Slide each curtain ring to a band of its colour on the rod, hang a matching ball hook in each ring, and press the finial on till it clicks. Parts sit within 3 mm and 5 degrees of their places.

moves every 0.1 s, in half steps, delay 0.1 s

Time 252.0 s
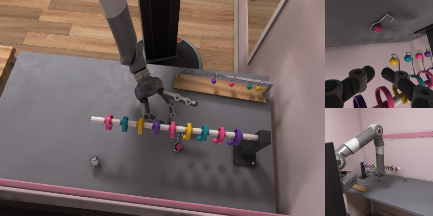C567 R497713327545540420589472537017t500478676i530624657m500519678r470625657e458589405

R383506513512514463500
R382506514514516461500
R380506513514516461500
R382506514514518461500
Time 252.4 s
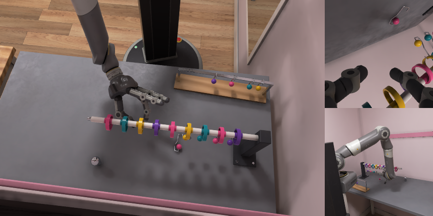C567 R468714331547534419578441520038t500468676i530624657m500529678r470625657e437597417

R385508514515518460500
R387510514516520458500
R392512515516522458500
R400512515516524458500
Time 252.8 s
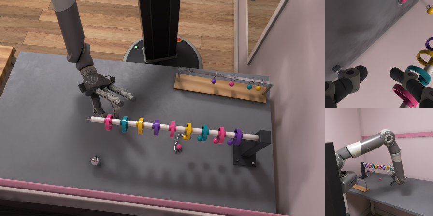C567 R442716334545530416557418502038t500468676i530624657m500529678r470625657e425605426

R409512511516524458500
R421514509517526461500
R431516510517526461500
R442514510518526462500
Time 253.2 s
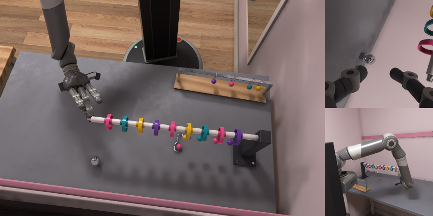C567 R424719336539528412531406484038t500468676i530624657m500529678r470625657e419610432

R449514508519526461500
R458512505519526461500
R465512503521526462500
R475508501521524462500
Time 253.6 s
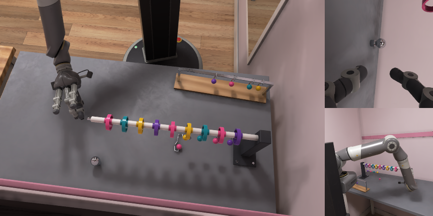C567 R412722338530530409496405468038t500468676i530624657m500529678r470625657e416612436

R485508502519522461500
R496508499521522459500
R507506495522522461500
R519506491521522462500
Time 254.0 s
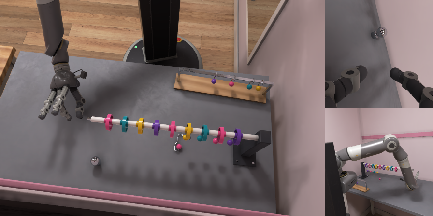C567 R408724338524536410462418457038t500468676i530624657m500529678r470625657e416611437

R532506489519524461500
R552508485517526461500
R570510480515526462500
R592510476515524465500
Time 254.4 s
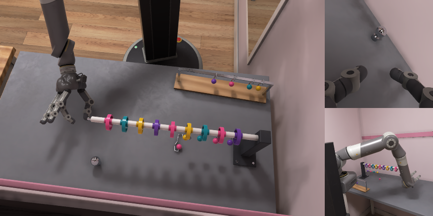C567 R415726335520542412431442457038t500468676i530624657m500529678r470625657e418607435

R606508475513522471500
R612508478509518476500
R617510479506514481500
R618510480505510486500e533504452
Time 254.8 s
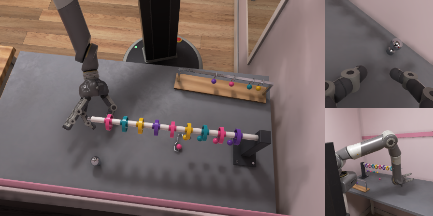C567 R441728330515547413412466467038t500468676i530624657m500529678r470625657e423606428

R617508482505508488500e540502447
R617508482504506490500
R617508485502506491500
R617508485501504493500
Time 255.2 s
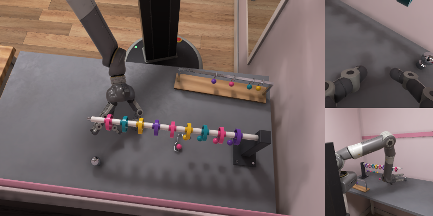C567 R464730326514548414408475471038t500468676i530624657m500529678r470625657e430607419

R618508483503504494500
R618506483503504494500
R617508485501504493500e557524446
R614508485501504493500e560526449
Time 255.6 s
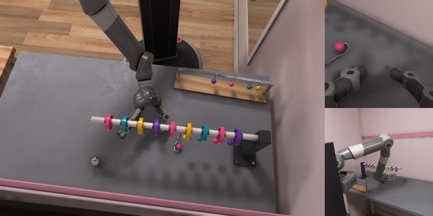C567 R493732322514549414405481474038t500468676i530624657m500529678r470625657e443613405

R608506485503504494500
R589504489503504494500
R565504491
R532502494
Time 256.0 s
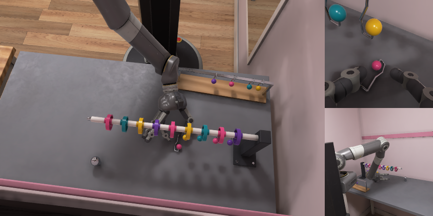C567 R515734319513550414404486477038t500468676i530624657m500529678r470625657e454618397

R508500500
hold
hold
R491498495503494500500
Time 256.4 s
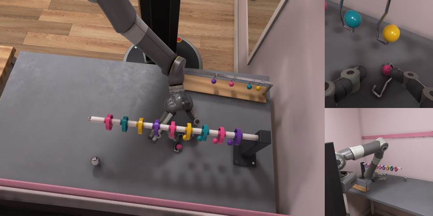C567 R518734318513549414404486477038t500468676i530624657m500529678r470625657e455619396

R481494491504488501500
R473494494504486501500
R473496500506486500500
R478502504501488499500
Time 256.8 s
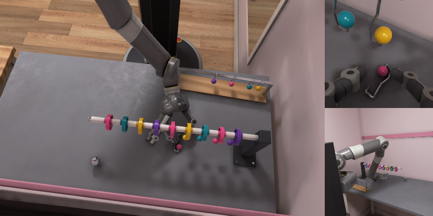C567 R514733317519552416406486470038t500468676i530624657m500529678r470625657e452615398

R485506505494492497500
R492506503493496496500
R499502501
hold
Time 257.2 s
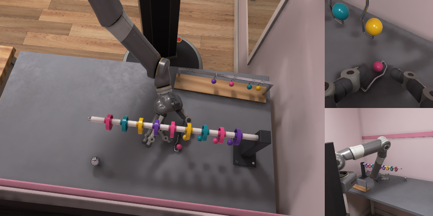C567 R511734318525550417408487464038t500468676i530624657m500529678r470625657e447616401

hold
R505508486
R509516473501502501500
R511520467
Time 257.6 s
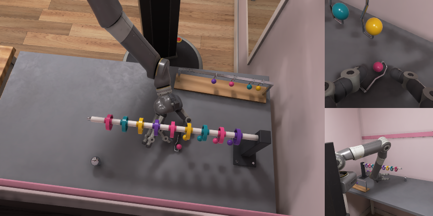C567 R511734317526549417408487464038t500468676i530624657m500529678r470625657e447618401

R510518471
R506510484
hold
hold
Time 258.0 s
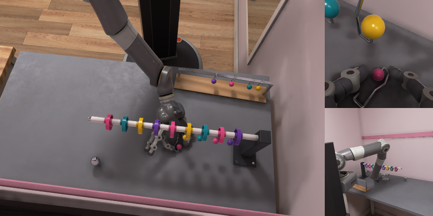C567 R513738311525550417408486464038t500468676i530624657m500529678r470625657e451621398

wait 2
R500500500t500506500m500495500
hold
Rm500495500
Rt500506500m500494500
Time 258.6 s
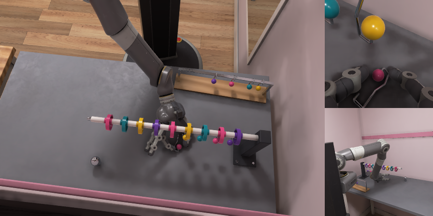C567 R513738311525550417408486464030t500472676i530624657m500525678r470625657e451621398

Rt500506500m500495500
Rt500506500m500494500
Rt500506500m500494500
Rt500505500m500494500
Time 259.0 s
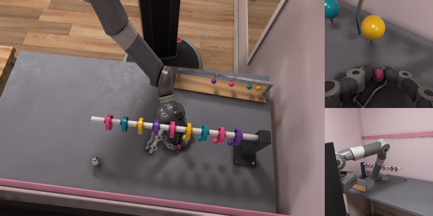C567 R513738311525550417408486464019t500478676i530624657m500520678r470625657e451621398

Rt500501499m500497499
Rt500504498i500498502m500493497r500498501
Rt500507497i500493506m500489495r500494505
Rr500493506
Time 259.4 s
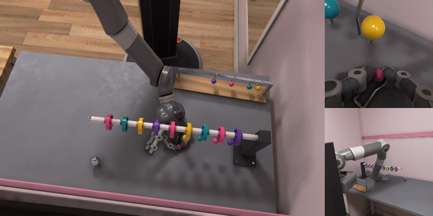C567 R513738311525550417408486464015t500479676i530624657m500518679r470624658e451621398

R499494501t500508497i500492506m500489496r500492506
R496482507i500492506r500492506
R491480522i500492506r500492506
R483488539i500492505m500489496r500492505
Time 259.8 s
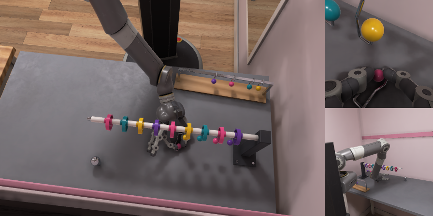C567 R513736312525550417408486464014t500480676i530613666m500517678r470613666e449618399

R478496551i500492505m500488496r500492505
R477496555i500493504r500492505
R477498555i500493504r500492505
R476498554
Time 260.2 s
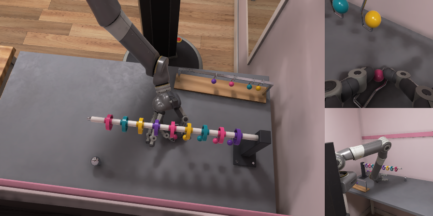C567 R509734322524550417408486465014t500480676i530605671m500517678r470605671e444617403

R471498555500502500500i500495502
R464496557500504500500
R454496556499506499500i500496501
R445496555499508499500i500496502
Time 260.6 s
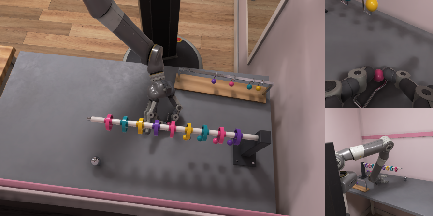C567 R502734335523550417407486466014t500480676i530598675m500517678r470599675e437615409

R443500551500510500500e463496537
R450508543500510500500e470502530
R465518530500508500500
R484526512
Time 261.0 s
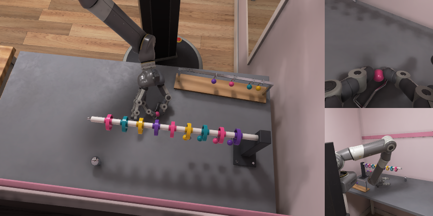C567 R490734346517550415405486473014t500480676i530595676m500517678r470599675e429615417

R497524503
hold
R500502500
hold
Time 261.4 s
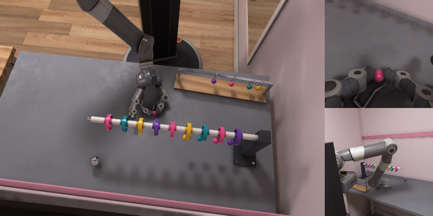C567 R488738348516549414404486474014t500480676i530594677m500517678r470600675e427619418

hold
Rt500504499m500494498
Rt500501500m500499500
Rt500498500m500501500
Rt500497500m500503500
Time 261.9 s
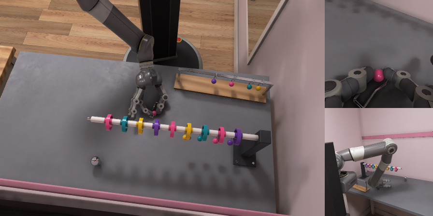C567 R488738348516550415404486474015t500480676i530594677m500518678r470600675e427619418

Rt500496500m500504500
Rt500492500i500509496m500509500r500506497
Rt500491500i500517491m500510500r500512493
Ri500522486r500522484
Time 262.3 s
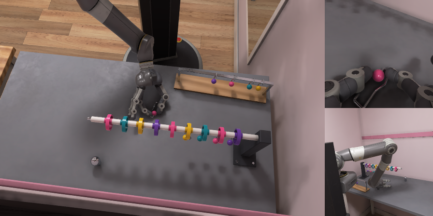C567 R488738348516550415404486474027t500474676i530599675m500524679r470603673e427619418

Ri500519487
Ri500513490r500513490
Ri500508494
R500500500i500503497
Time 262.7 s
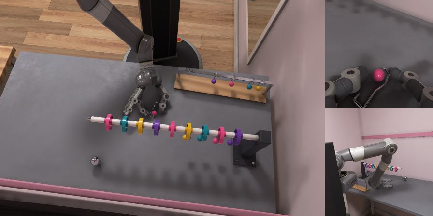C567 R488738348516550415404486474038t500469676i530621660m500530679r470622659e427619418

Ri500503497
Rr500501499
R500496500
R500492500
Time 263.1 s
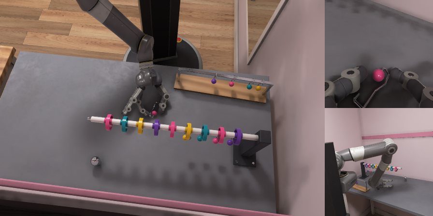C567 R488738348516550415404486474038t500468676i530624657m500530679r470623658e427620418

R500480500r500502498
R500462500
R500452500
R500450500
